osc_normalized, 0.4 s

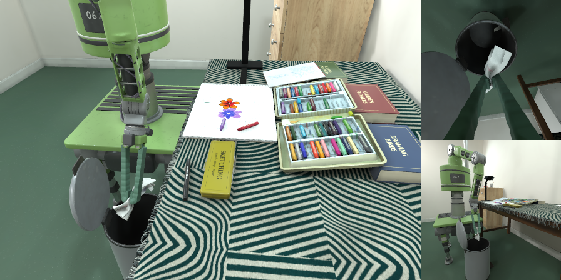R 501 108 468, 50 -5 -87, 10 99 1, 2. Camera 1132 487 1189, -80 -12 -59, -13 99 -3

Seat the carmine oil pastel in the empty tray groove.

[0.000, 0.000, 0.000, 0.000, 0.000, 0.000, 0.32]
